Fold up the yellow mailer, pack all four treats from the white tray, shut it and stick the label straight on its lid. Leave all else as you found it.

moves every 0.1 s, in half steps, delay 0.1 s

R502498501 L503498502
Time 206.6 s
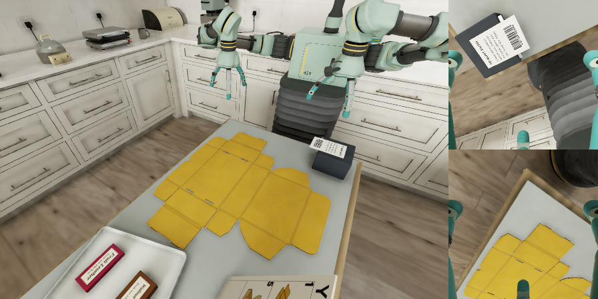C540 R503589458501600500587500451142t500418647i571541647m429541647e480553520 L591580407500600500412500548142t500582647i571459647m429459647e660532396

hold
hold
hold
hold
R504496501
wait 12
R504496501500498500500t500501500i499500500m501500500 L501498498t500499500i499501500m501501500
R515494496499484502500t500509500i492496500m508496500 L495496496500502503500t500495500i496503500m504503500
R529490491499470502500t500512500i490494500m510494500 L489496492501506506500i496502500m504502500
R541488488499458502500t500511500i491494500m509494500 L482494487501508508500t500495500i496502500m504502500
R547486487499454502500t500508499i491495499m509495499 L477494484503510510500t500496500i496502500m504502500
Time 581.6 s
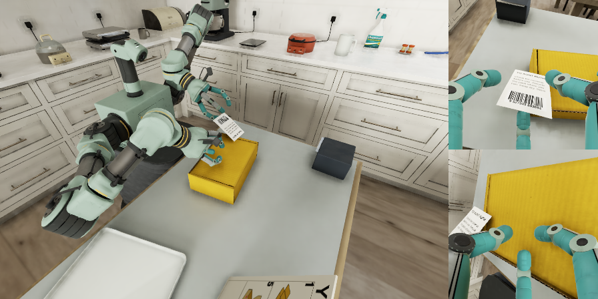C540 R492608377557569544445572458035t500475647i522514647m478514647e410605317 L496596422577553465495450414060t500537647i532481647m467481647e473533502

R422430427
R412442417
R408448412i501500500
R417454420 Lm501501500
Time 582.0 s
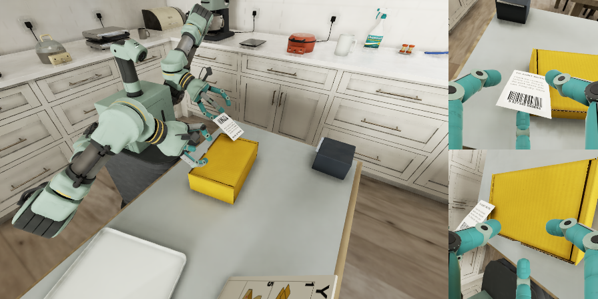C540 R479597364558569544445572458060t500462647i533519647m467519647e399600315 L496596422577553465495450414060t500537647i532481647m467480647e472533502

R431462435
R452474458
hold
hold
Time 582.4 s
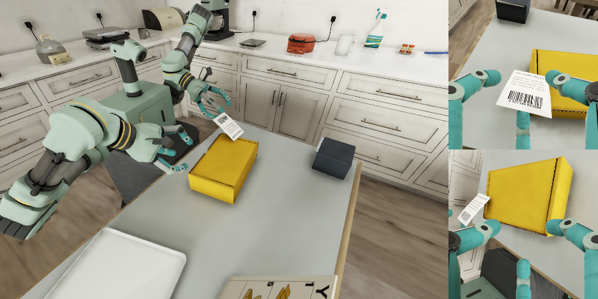C540 R468591353558569544445573458060t500462647i533519647m467519647e387599314 L496596422577553465495450414059t500537647i532481647m468481647e473533502

R499498502499500502500
hold
hold
R503496500t500504500i496498500m504497500 L498492499m499500500
R507498497t500512500i489494500m511493500 L497486493
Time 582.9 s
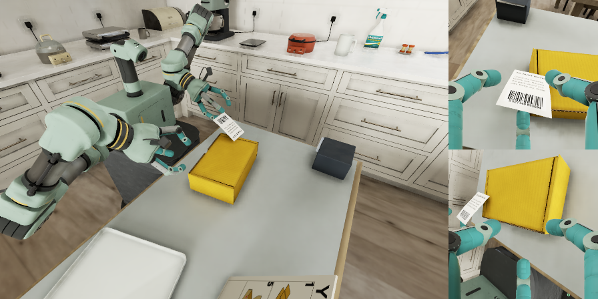C540 R468591353557569544445572458060t500462647i533519647m467519647e386599314 L496596422577553465495450414059t500537647i532481647m468481647e473533502

R512498494t500512500i489494500 L496482482
R516498492t500512500i489493500m511494500 L494482474500498500500m499500500
R517498490t500505499i494496498m506497498 L493486465m500500499
R520500490t500514495i483490492m518490492 L492492460500496500500
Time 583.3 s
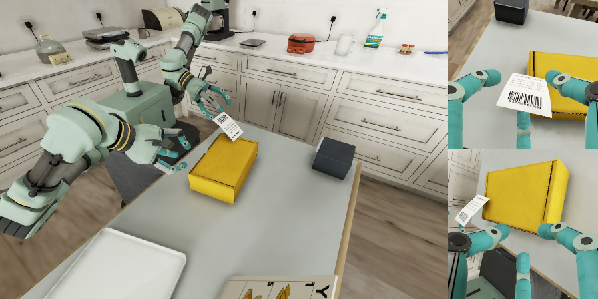C540 R469591352557569544445572458036t500475647i522513647m477513647e387599314 L496594419577553465495450414060t500537647i532481647m467481647e472533500

R521500488t500504499i495497498m505497498 L492494457500494500500
R524500488t500510496i488493495m512493495 L490496456498494499500
R526500484t500498501i503502502m497501502 L490494456498494499500
R527500483t500495503i507504504m493504504 L492496457
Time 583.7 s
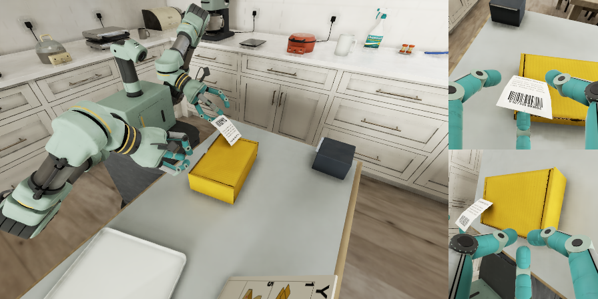C540 R473591349557569544445572458012t500484644i512507643m489507643e390598314 L494593412578553467498450413059t500537647i532481647m467481646e469532492

R529500484 L490496459500494500500m500499501
R529500484t500496502 L490498459
R529500484500498500500 L489500460500494500500
R530500482 L491500461t500495500i496502500m499500501
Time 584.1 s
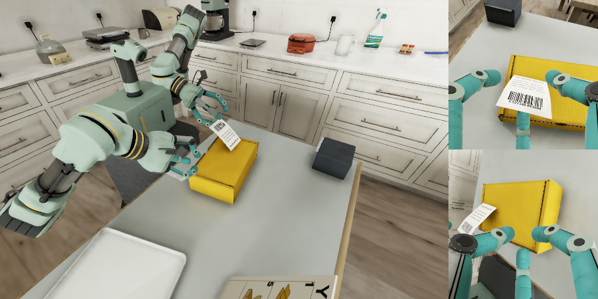C540 R478592346557569544445572458025t500479647i518510646m483510647e393598314 L493592404579553470500450413060t500537647i532481647m467480646e467533483

R530500482 L491502464498494499500t500496499i496503499m504503499
R529500484 L491502464t500492498i490506497m510506497
R526498484 L491502464500494500500t500489497i486508495m516509495
R526498484 L490504463500494500500t500491497i487507496m513508496
